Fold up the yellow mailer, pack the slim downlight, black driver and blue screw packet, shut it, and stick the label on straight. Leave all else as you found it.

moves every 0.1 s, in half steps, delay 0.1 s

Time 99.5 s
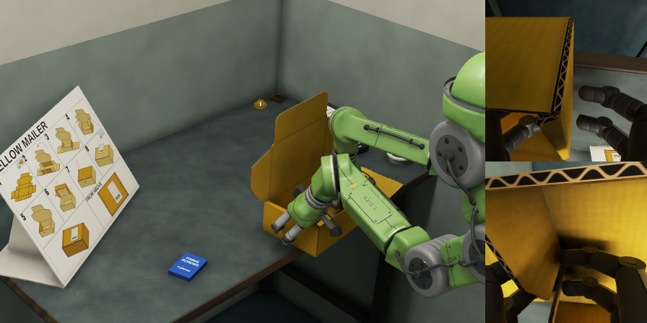C530 R569761662503598518432515429000t518485628i518501622m482503624r482487631e634697613 L536754622470586541430509429023t518518631i518479630m482482631r482518631e594707531

Lt500497500m500506500r500495500
L500502500t500497500m500501499r500495500
Lt500497500m500500499r500495500
Lt500497500r500495500
Lt500497500r500500499
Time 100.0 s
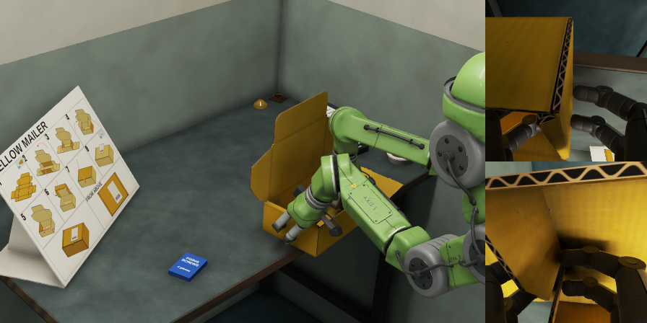C530 R569761662503598518432515429000t518485628i518501622m482503624r482487631e634697613 L536754622470586541430509429019t518513631i518479631m482483631r482511631e594707531

Lt500497500r500501500
Lt500497500
Lt500501499i500502499m500503499r500498499
Lt500495495i500512494m500512493r500488493
Lt500489491i500521488m500520487r500480487
Lt500486490i500522487m500522485r500478484
Lt500489492i500513493m500519488r500480486
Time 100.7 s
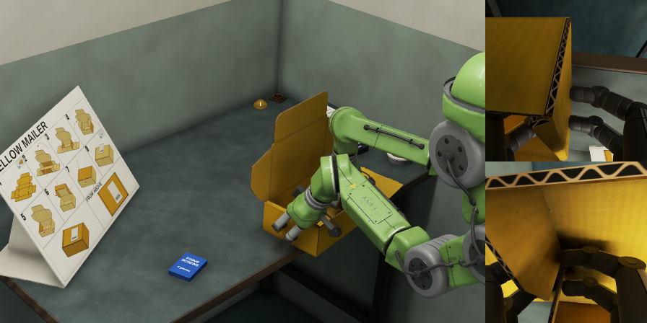C530 R569761662504598518432515429000t518485628i518501622m482503624r482487631e634697613 L535754622470586541430509429006t518509628i518487627m482488629r482509629e594707531

L502498502t500489493i500513494
hold
L500498502
Lr500480486
L500498502502500500500
L500502502
L500510500
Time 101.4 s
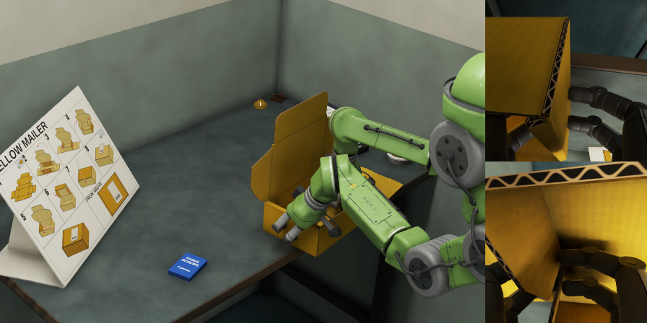C530 R569761662503598518432515429000t518485628i518501622m482503624r482487631e634697613 L535754622469586540430509429005t518508629i518487627m482488629r482508629e594707531

L500518500
L500526500
L500528500
Li500516491
hold
hold
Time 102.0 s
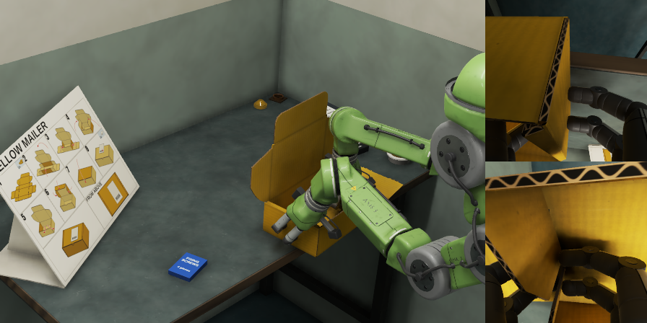C530 R569761662503598518432515429000t518485628i518501622m482503624r482487631e634696614 L535754622469585542430509429006t518508627i518487627m482487629r482508628e594707531

Rt500508496i500493497m500492496r500517489
Rt500502499i500498499m500498499r500505498
Rt500499500i500500501m500500501r500500501
Rt500499500i500501501m500501501r500499500
Rt500498500i500502501m500502500r500498500
Rt500498500i500503501m500503500r500497500
Rt500495501i500511504m500509502r500494500
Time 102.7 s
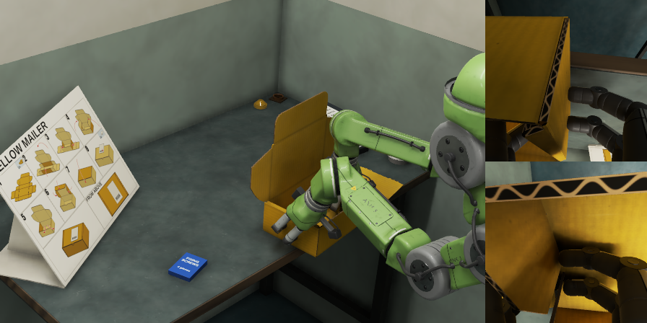C530 R569763661503598517432515428003t518482628i518501621m482504624r482485631e634697613 L535755622469585542430509429006t518508627i518486627m482487629r482508628e594707531

Rt500495503i500518508m500511505r500494500
Ri500522510m500511505
Rt500497503i500523510r500499499
Ri500521508m500504502r500501499
Rt501499502i500519508
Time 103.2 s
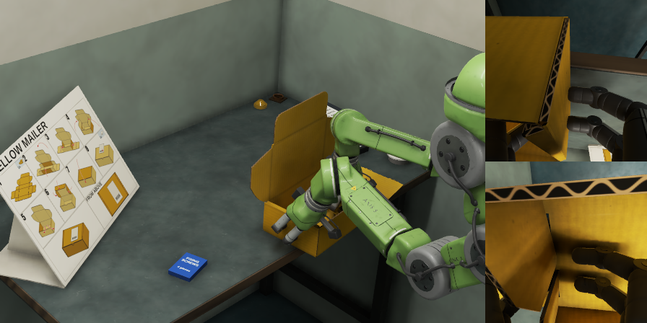C530 R570762661503599517432514428022t518477631i518515626m482517629r482479631e634697613 L535755622469585542430509429006t518508627i518487627m482487629r482508628e594707531

R498502498i500519508m500502501
R498466498i500518509r500501500
R496430498t500504499i500516507
R494404501t500505498i500498499m500498500r500502500
R490406495496500504500t500509495i500482492m500491496r500509496
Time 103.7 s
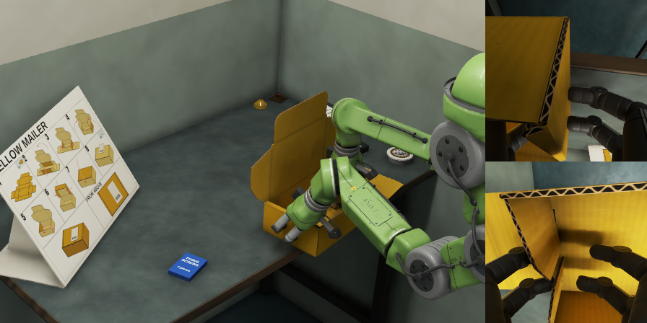C530 R569752661503598517432514428040t519478632i518534635m482519630r482480631e635695613 L535755622469585542430509429006t518508627i518486627m482487629r482508628e594707531

R471424484481498514500t500513493i500473486m500483491r500516491
R452448470466496525500t500515491i500473484m500480487r500521487
R435476458459494531500t500495503i500503503m500508504r500493504
R426496450457492531500i500511508r500488507
R422506447457492532500
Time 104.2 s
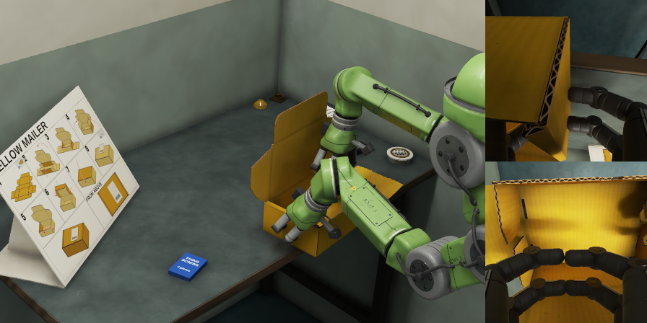C530 R559738653485599495434486426007t519488627i518510625m482509626r482490627e633687616 L535755622469585542430509429006t518508627i518486627m482487629r482508628e594707531

R430506452461494529500i500505503
R458504472476498518500
Rm500501500
R496502500498500504500
hold
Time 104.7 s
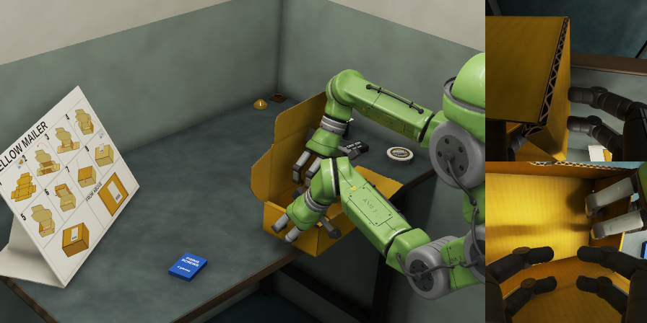C530 R547739644471592474441461430023t519480631i518519631m482519631r482481631e630687619 L535755622469585542430509429006t518508627i518486627m482487629r482508628e594707531

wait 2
R500500502
hold
R502502504
hold
R500502502
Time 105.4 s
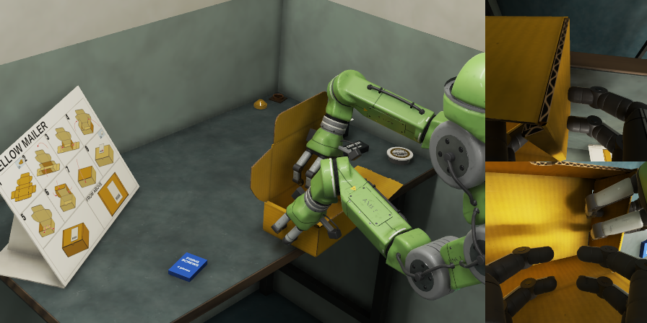C530 R547739644470592473441460430023t519481631i518519631m482519631r482481631e630687619 L535755622469585542430509429006t518508627i518486627m482487629r482508628e594707531

hold
R498502500
R477504484504500494500
R449508464509502489500
R430510448513502483500
R426514444515502483500 L500526498
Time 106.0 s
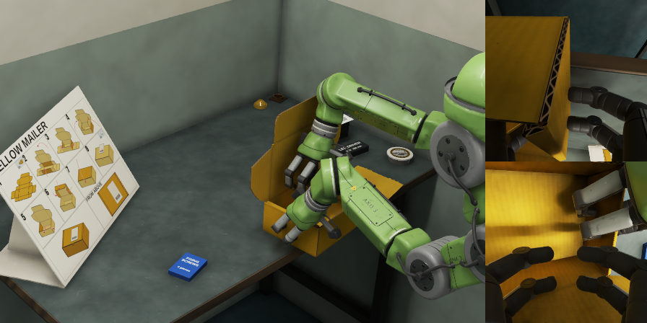C530 R539741638477595478438468428023t519481631i518519631m482519631r482481631e622684617 L535755622469585542430509429006t518508627i518486627m482487629r482508628e594707531

R447516459513502487500
R475522482
R496526500
R500526502
R502528502
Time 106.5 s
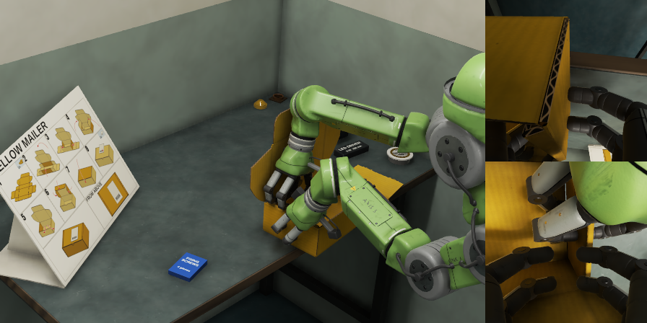C530 R532744633482597484436476427022t519481631i518518629m482518630r482481631e615683615 L535755622469585542430509429006t518508627i518486627m482487629r482508628e594707531

R502532502
R502534502i500502503
Ri500503504m500502502
Ri500503506m500502503
Ri500503506m500502503
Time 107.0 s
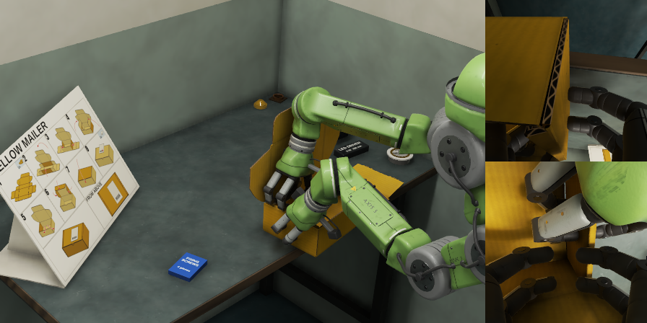C530 R532745633480596483437474427021t519481631i518518627m482518629r482481631e616684615 L535755622469585542430509429006t518508627i518486627m482487629r482508628e594707531

Ri500503507
Ri500504507m500502503
Ri500504507m500503503 Lt500492495i500514493m500517489r500483489
Ri500504507 L502524500t500493496i500512494m500516491r500485491
Ri500504507m500502503 L502522500t500494497i500511495m500514492r500486492
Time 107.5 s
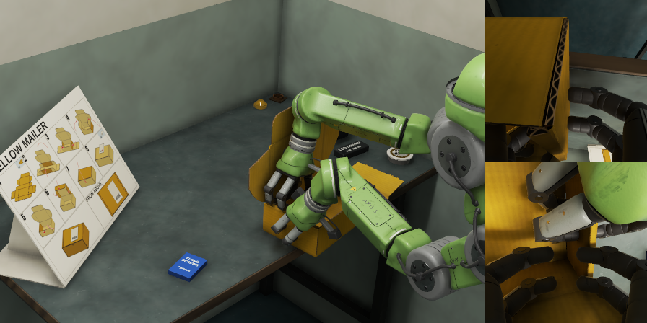C530 R532745633479596483437474427022t519481631i518518629m482519630r482481631e616684616 L535755622469585542431509429006t518508627i518486627m482487629r482508628e594707531

Ri500504507 Li500510495m500513492
Rm500502502 Lt500495498i500509496m500513493r500487493
Li500508496m500512493
Lr500488494
Li500508497m500511494
hold
R502530500507498491500 Lt500496498i500507497
R502526500515494485500m500501501
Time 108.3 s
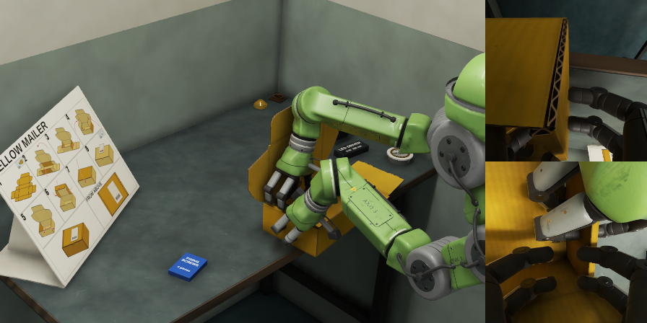C530 R532745633480596483437473427022t519481631i518519630m482519631r482481631e616683616 L535755622469585542431509429006t518508627i518486627m482487629r482509628e594707531

R500524500520490482500i500504506
R500524500522488480500i500504506m500501500
R502528500519490484500
R502536500513494489500
R504540500i500505506m500503501
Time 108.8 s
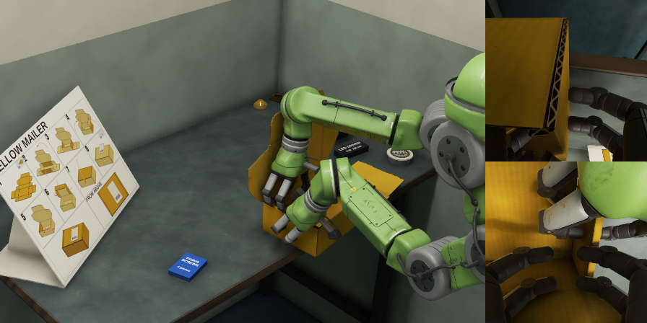C530 R532744634490599493441489420022t519481631i518518631m482518631r482481631e610680614 L535755622469585542431509429006t518508627i518486627m482487629r482509628e594707531

hold
R506540502i500506506m500504502
hold
Ri500507507m500505502
R504526500t500495500i500513506m500511502r500494500
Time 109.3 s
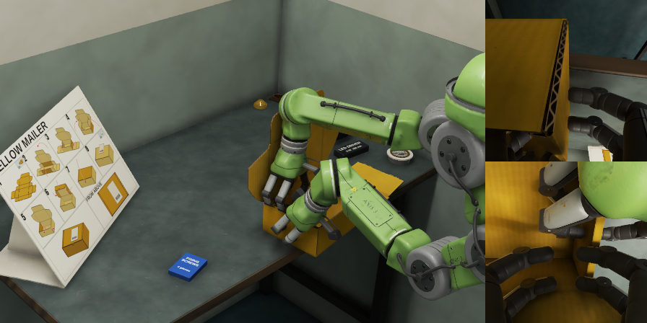C530 R532744634491599494442490419022t519481631i518518630m482518630r482481631e610680614 L535755622469585542430509429006t518508627i518486627m482487629r482509628e594708531

R504506500t500489502i500521506m500518502r500486500
R517484509t500489500i500524505m500521501r500483499
R538462527506498501500i500523503m500519500r500486499e536508501 L502516502
R562456549506498504500i500517500m500506500r500494500e554516507 L504514500
R579466565504496504500i500498497m500496500r500502501e563518511 L502512498r500490496e498502502
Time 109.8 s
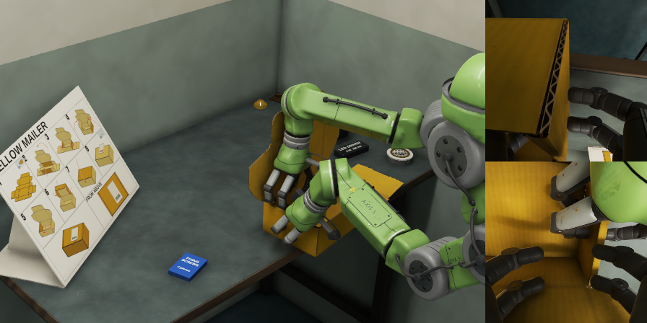C530 R537739638492600497443493419056t519469631i518541635m482539631r482464630e616681614 L535755622469586542430509429006t518508627i518486627m482487629r482508627e594707531

R586480570504496502500i500490496m500492500e563516513 Le498506502
R588488570504496502500i500489497r500504500e563518513
R589488568504496504500i500493498e563518511
R591490566t500499501e561516509
R593492564502498502500e558516507
